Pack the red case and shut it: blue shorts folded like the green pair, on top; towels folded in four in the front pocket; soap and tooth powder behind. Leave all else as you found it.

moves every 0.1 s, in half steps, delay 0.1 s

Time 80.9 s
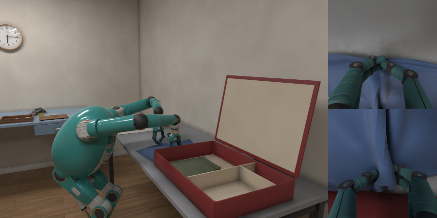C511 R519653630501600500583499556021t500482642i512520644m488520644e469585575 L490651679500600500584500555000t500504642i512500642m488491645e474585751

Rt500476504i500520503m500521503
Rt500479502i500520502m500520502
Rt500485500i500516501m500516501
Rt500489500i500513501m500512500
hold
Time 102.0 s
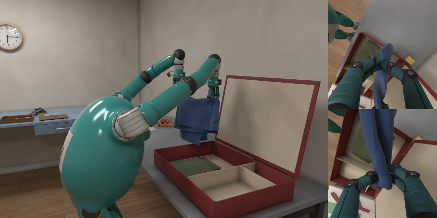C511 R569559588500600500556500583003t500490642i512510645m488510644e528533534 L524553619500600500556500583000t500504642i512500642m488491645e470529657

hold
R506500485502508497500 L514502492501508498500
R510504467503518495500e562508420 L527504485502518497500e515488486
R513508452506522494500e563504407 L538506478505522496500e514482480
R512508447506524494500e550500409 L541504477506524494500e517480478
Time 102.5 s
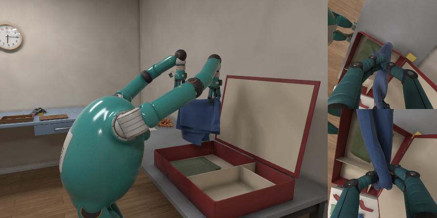C511 R571560582504600502564496576003t500490642i512510645m488510644e538534521 L529554617502600502565497576000t500504642i512500642m488491645e472527654

R510508446506526494500e538498413 L541506477504526493500e518482476
R512508447506526494500e527492416 L542506478504528493500e519482474
R513510445506526494500m500484493e521490420 L542508478504528493500i500510495e517482475
R513508445506526494500e513490425 L543506476504528493500e515482474
R512510454505524496500e511498440 L542510483504524493500e517488478
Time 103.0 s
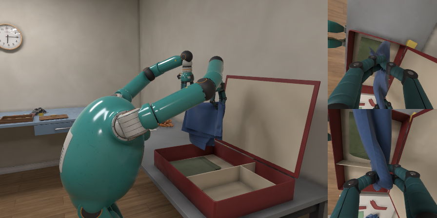C511 R574563568512599505580487558003t500490642i512510645m488510645e545532498 L541556610508600504582491557000t500504642i512500642m488491645e477522647

R515520474504516498500t500520490e509510464 L538520494503516495500m500519491
R518526489503510499500e508514482 L536526505503508495500
R516530496501510498500e507514488 L536530509502506497500
R516526493501510498500t500520489i500483492m500483492 L534526508503508495500
R514526492503508499500i500482492 L534526505503508495500
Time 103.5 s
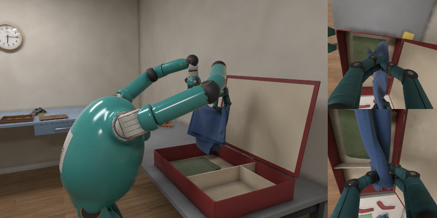C511 R579570563514599506586485548003t500490643i512511645m488511645e547535492 L551563611512599506587486548000t500504642i512500642m488491645e482525645

R514526492504508498500 L534524505503508495500
R516530493502510497500 L534528505505508496500
R515524495501508498500 L528524504504506498500
R506510497 L514512503
R501502498
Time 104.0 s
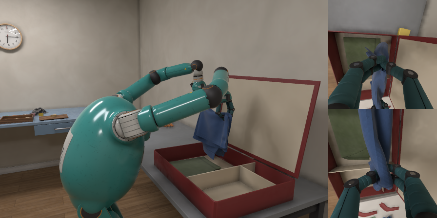C511 R582576562516598507589483542003t500490643i512511645m488511645e548539489 L559569612515599508589483542000t500504642i512500642m488491645e486528643

hold
hold
hold
hold
hold
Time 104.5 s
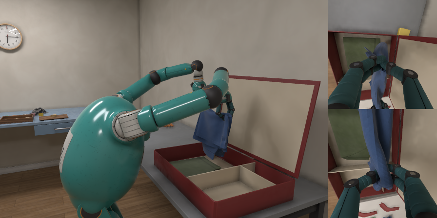C511 R582576562516598507589482542003t500490643i512511645m488511645e548539489 L559569612516598508589483542000t500504642i512500642m488491645e486528643

L500498500
hold
hold
hold
hold
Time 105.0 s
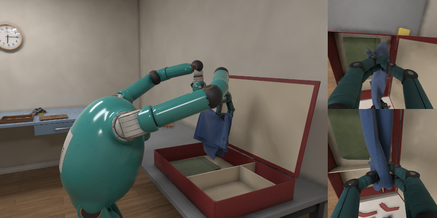C511 R582576562516598507589482542003t500490643i512511645m488511645e548539489 L559569612516598508589483542000t500504642i512500642m488491645e486528643

hold
hold
hold
hold
hold
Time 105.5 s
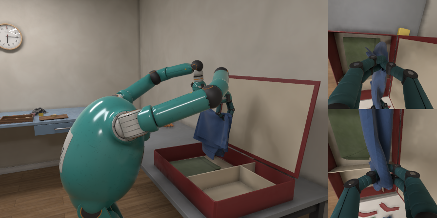C511 R582576562516598507589482542003t500490643i512511645m488511645e548539489 L559569612516598508589483542000t500504642i512500642m488491645e486528643

hold
hold
hold
hold
hold
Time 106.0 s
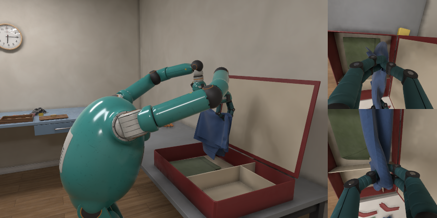C511 R582576562516598507589482542003t500490643i512511645m488511645e548539489 L559569612516598508589483542000t500504642i512500642m488491645e486528643

hold
hold
hold
hold
hold
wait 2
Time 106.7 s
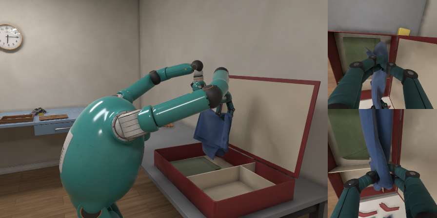C511 R582576562516598507589482542003t500490643i512511645m488511645e548539489 L559569612516598508589483542000t500504642i512500642m488491645e486528643

hold
hold
hold
hold
hold
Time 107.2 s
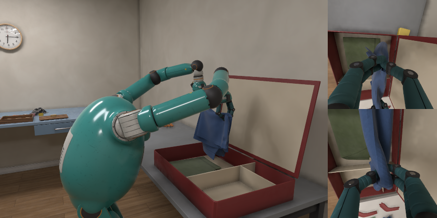C511 R582576562516598507589482542003t500490643i512511645m488511645e548539489 L559569612516598508589483542000t500504642i512500642m488491645e486528643

R500502500 L500502500501500498500
R506514501502500497500 L505516503502500497500
R513530505504500493500 L510530506504500493500
R517538507504500493500 L514536508503500490500
R517536507504500493500 L514536508503500490500e496508511
R517536507505502491500 L514536508505500491500
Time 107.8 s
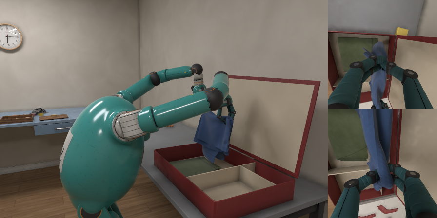C511 R585582563520598510588478542003t500490643i512511645m488511645e550542488 L561575613521597510588477541000t500504642i512500642m488491645e486531645

R517536507503502490500 L514536508505500491500
R515542506503500490500 L514542508504500493500
R514536508505500491500 L514534508502500492500
R508534502504500493500 L505534503502500492500
R501534498 L498534499503500495500
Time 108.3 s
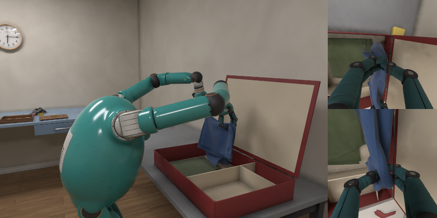C511 R589592565528595513586469540003t500491643i512511645m488511645e551547486 L565585614528595513586469540000t500504642i512500642m488491645e486535648

R497532498502500497500 L497534498502500497500
R498532499502500497500 L497532498502500497500
R498532499502500497500 L496532500502500497500
R497532498502500497500 L496534500502500497500
R497534498502500497500e502508492 L496534500502500497500
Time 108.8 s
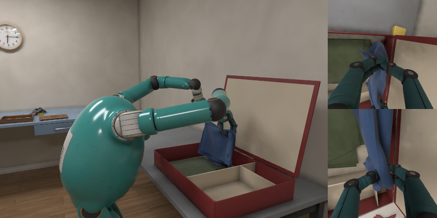C511 R589601565531594515585466540003t500491643i512511645m488511645e552552484 L564595614531594515585465540000t500504642i512500642m488491645e485538650

R497534498502500497500 L497532498502500497500
R497532498502500497500 L496534500
R497530498 L497530498502500497500
R498520499 L498518499
L500506500
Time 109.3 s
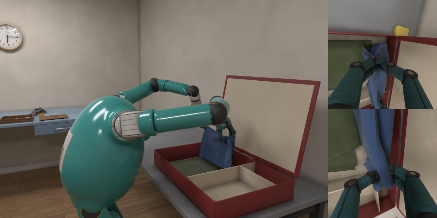C511 R588610565533593516584463539003t500491643i512511645m488511645e552555482 L563603614534593516584462539000t500504642i512500642m488491645e485542651

hold
hold
hold
hold
hold
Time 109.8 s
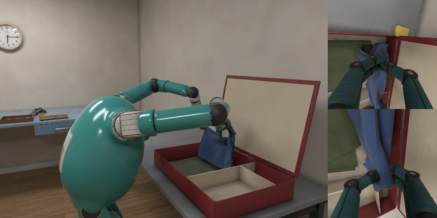C511 R588610565533593516584463539003t500491643i512511645m488511645e552555482 L563604614534593516584462539000t500504642i512500642m488491645e485542651

hold
hold
hold
hold
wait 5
R490502494 L489502496e494494503
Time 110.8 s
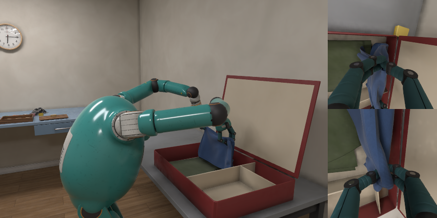C511 R588610565533593516584463539003t500491643i512511645m488511645e552555482 L563604614534593516584462539000t500504642i512500642m488491645e485542651

R479504488 L478504490e491490504
R475504488 L473502487
R475504488 L473502487
R475504488 L474502490
R475504488 L474502490
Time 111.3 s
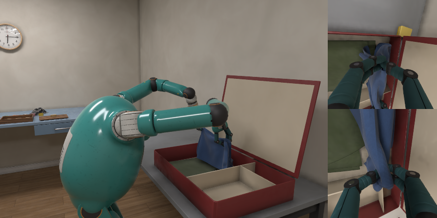C511 R582611562533593516584463539003t500491643i512511645m488511645e552555478 L557605611534593516584462539000t500504642i512500642m488491645e483540653

R474504490 L473502487
R475504488 L473504487
R475506488 L474506490
R472508489 L472510489
R472510489 L472510489
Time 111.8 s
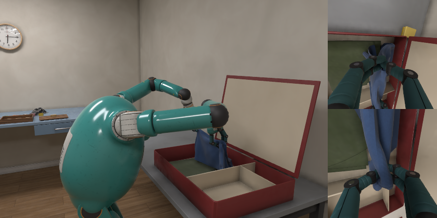C511 R575613559534593516584463539003t500491643i512511645m488511645e552555474 L549606607534593516584462539000t500504642i512500642m488491645e481540654

R473510487 L473510487
R473510487 L473510487
R473508487 L473510487
R482506492 L483506493
Re499492502 L494502499
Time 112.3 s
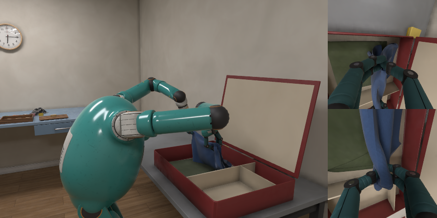C511 R568615556534593516584463539003t500491643i512511645m488511645e551556472 L543608604534593516584462539000t500504642i512500642m488491645e480540655

hold
hold
hold
R500498500501500498500
hold
hold
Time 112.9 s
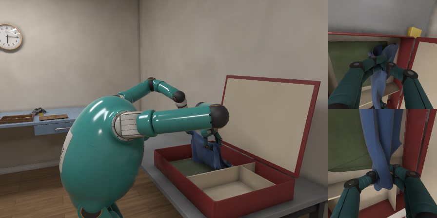C511 R568615556534593516584462539003t500491643i512511645m488511645e551555472 L543609604534593516584462539000t500504642i512500642m488491645e480540655

hold
hold
R490508494 L488510493e501498498
R476518489 L476520489499500502500e501500498
R471524486 L470524488e500502500
R473520487 L470522488499500502500e500502500
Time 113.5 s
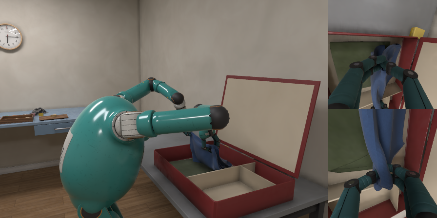C511 R564618554534592516584462539003t500491643i512511645m488511645e551556470 L539612603534593515584463539000t500504642i512500642m488491645e480540655

R473524487 L470524488e504512500
R474520490 L473522487499500502500e504512500
R471524486 L473524487498500503500e504512500
R473520487 L473522487e504504498
R473526487499500502500 L470530488498500503500e505510499
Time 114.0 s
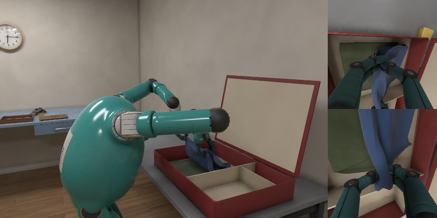C511 R557625551534593516584462539003t500491643i512511645m488511645e551559468 L531618599532594515585465540000t500504642i512500642m488491645e481543656

R474524490499500502500 L471532486497500505500
R474526490498500503500 L473532487499500506500
R475528488 L473534487499500506500
R475526488499500502500 L473532487497500505500
R475526488499500502500 L470534488497500505500
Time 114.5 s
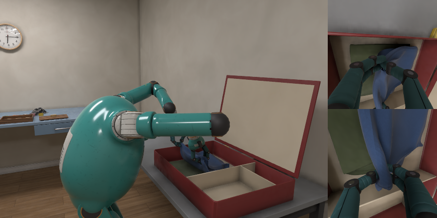C511 R550632548532593515584464540003t500491643i512511645m488511645e551563468 L523627596527596513587470540000t500504642i512500642m488491645e483547655

R474526490498500503500 L470532488497500505500
R475526488 L473534487497500505500
R478524490 L476530489497500505500
R483520493499500502500 L480528491497500505500
R483518493498500503500 L483526493497500505500
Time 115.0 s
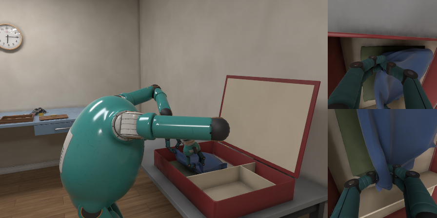C511 R544639545531594514585466540003t500491643i512511645m488511645e552567468 L516636592522597510588476541000t500504642i512500642m488491645e486553655

R483518493 L483528493499500506500
R483518493501500503500 L483526493499500506500e509512496
R483518493 L483526493497500505500e506512497
R484518491498502503500 L482528492497500505500
R485516494 L483526493497500505500
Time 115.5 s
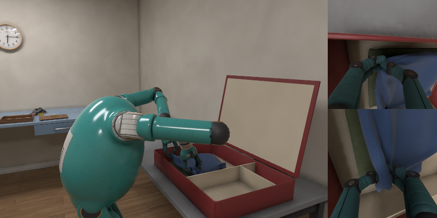C511 R540644543528595514586468540003t500491643i512511645m488511645e552571468 L511643590517598508589481542000t500504642i512500642m488491645e487558654

R490512497499500502500 L489516496
L497504498
hold
hold
R498500499499500502500t500519490i500483492m500484493 L502500501t500483490
R500500500498500503500t500517492i500485494m500485494 L501500503499500502500t500489494i500504498m500514494
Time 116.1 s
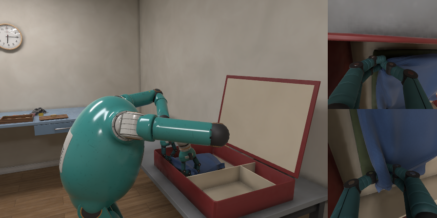C511 R538645543528595513586469540003t500490643i512511645m488511645e552572468 L510645590516598507589483542000t500504642i512500642m488491645e488559654

R500500500498500503500t500511495i500490496m500490496 L501500503t500501500i500495502m500504499
R500500500498500503500t500499500i500500499m500500499 L503500502499500502500t500511503i500487504m500495501
R500500500497500505500t500488502i500509501m500510501 L503500502499500502500t500513504i500486504m500493501
Rt500491502i500507501m500507501 L502500504499500502500t500512504i500490503m500493501
R500500500500500504500t500484501i500515501m500515501 L501500503498500503500t500508501i500492501m500494500
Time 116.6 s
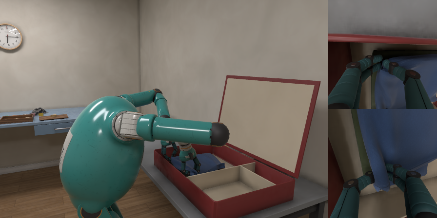C511 R538645543524596511587473541015t500483645i512515646m488516646e552572469 L510645590514599506589484542010t500514645i512488646m488487646e487559655

R500500500499500506500t500494501i500506501m500506501 L502500501t500504500m500496500
R501500498497500505500t500492500i500509500m500509500e501490503 L503500499499500502500t500503500i500495500m500496500
R500500500497500505500t500497500i500504500m500504500 L502500501499500502500t500503500i500496500m500496500
R500500500497500505500t500494500i500507500m500507500 L502498501499500502500
R498500499496500507500t500497500i500504500m500504500 L502498501499500502500t500503500i500497500m500497500
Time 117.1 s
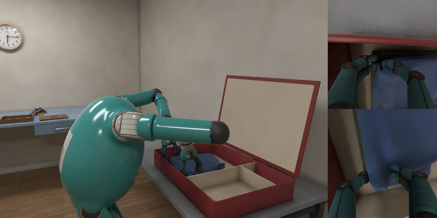C511 R538645543519598509588478541038t500471646i512527647m488527646e552570469 L511645591512599505590487542024t500521646i512480647m488480646e487559655

R500498500496500507500t500494500i500506500m500506500 L502498501499500502500
R500498500499500506500t500496500i500504500m500504500 L502498501499500502500t500503500i500497500m500497500
R500500500499500506500t500494500i500506500m500506500 L502498501499500502500
R498496499497500505500t500497500i500504500m500504500 L502496501499500502500t500502500i500497500m500498500
R496480500497500505500t500496500i500505500m500505500 L502482501499500502500i500498500
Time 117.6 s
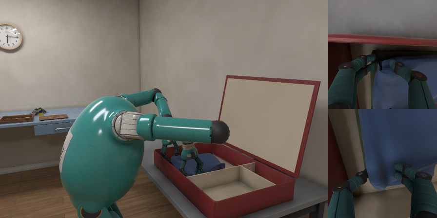C511 R538645542514599507590485542053t500464646i512534647m488535646e552569469 L511644591510599504590489542031t500524646i512477647m488477646e486558656

R496462500497500505500t500496500i500504500m500504500 L499464502499500502500t500502500m500498500
R495454497497500505500 L497456501i500499500
R495454497498500503500t500497500i500503500m500503500 L500456500499500502500t500502500i500499500m500498500e490464501
R497454498498500503500 L499456502
R497452498498500503500 L501452503499500502500t500502500i500498500m500498500
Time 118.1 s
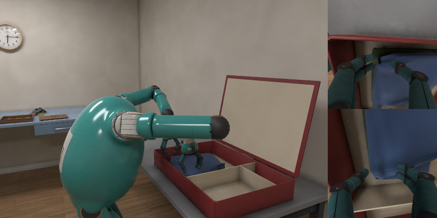C511 R536635542510599505590489542063t500459646i512539647m488539646e551563468 L511635591509600504590490542035t500527646i512475647m488474647e483551656

R500438504498500503500 L505438512
R505422512e495452509 L512422523t500502500i500498500m500498500
R509414517e494448510 L514414529
R507414516e493452508 L514414529499500502500t500502500i500498500m500498500
R507416516 L514414529i500498500
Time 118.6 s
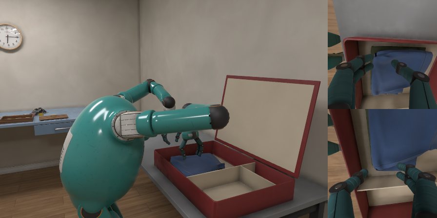C511 R537615544508600504590491542064t500459646i512540647m488540646e550551469 L514615597509600504590491542040t500529646i512472647m488472647e474540660

R508414514 L515412530t500502500i500497500m500498500
R507414516 L515414530i500498500
R507420516 L513420526
R504450509 L507450516
hold
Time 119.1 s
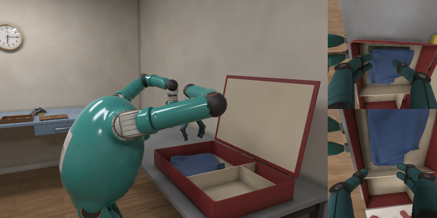C511 R539593548508600504590491542064t500459646i512540647m488540646e548542472 L518593604508600503590491542044t500531646i512470647m488470647e467533661

L502500501
hold
hold
B500501500
B499502499
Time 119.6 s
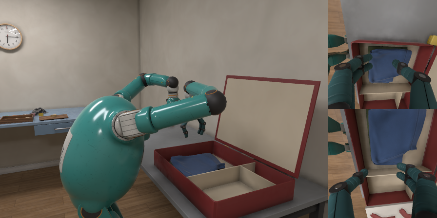C511 R539593548508600504590491542064t500459646i512540647m488540646e548542472 L518592604508600504590491543045t500531646i512470647m488470647e467533661

B498504499
B498505498
B497507498
B497508497
B496510497
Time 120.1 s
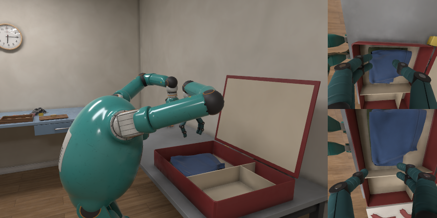C511 R537593550508600504590491542064t500459646i512540647m488540646e546542474 L516593606508600504590491542045t500531646i512470647m488470647e465533663

B496511496
B495513496
B494514495
B494515495
B494517494
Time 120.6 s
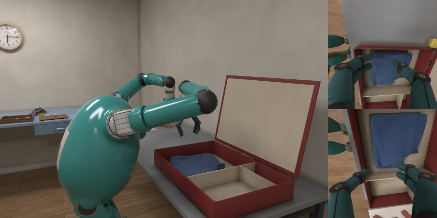C511 R532593554508600503591491540064t500459646i512540647m488540646e540542478 L512593611508600504591491540045t500531646i512470647m488470647e463533668

B493518494
B492519493
B491521493
B491522493
B491524492
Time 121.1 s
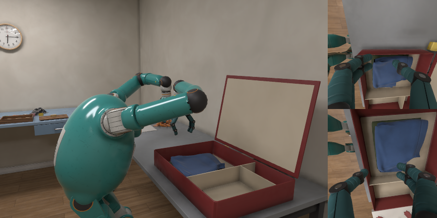C511 R524593560508600503592491538064t500459646i512540647m488540646e530542484 L506593617508600503592491538045t500531646i512470647m488470647e458533676

B491525492
B490526491
B489527491
B489528490
B488529490
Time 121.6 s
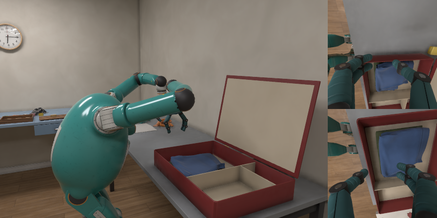C511 R515593569508600503593491535064t500459646i512540647m488540646e519542493 L499593626508600503593491535045t500531646i512470647m488470647e453533687

B488530490
B488532490
B487533489
B487533489
B487534488
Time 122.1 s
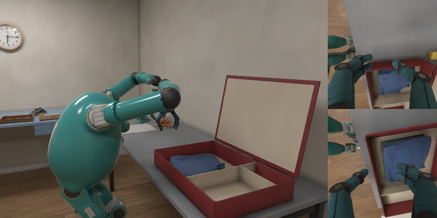C511 R505593580508600503595491531064t500459646i512540647m488540646e505542503 L491593638509600503595491531045t500531646i512470647m488470647e447533701

B486535488
B486536488
B486537488
B485537487
B485538487
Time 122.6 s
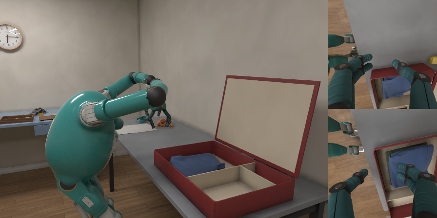C511 R493593592508600502596491527064t500459646i512540647m488540646e490542516 L482593651509600502596491527045t500531646i512470647m488470647e441533716

B485539487
B485539487
B485539487
B484540487
B484541486
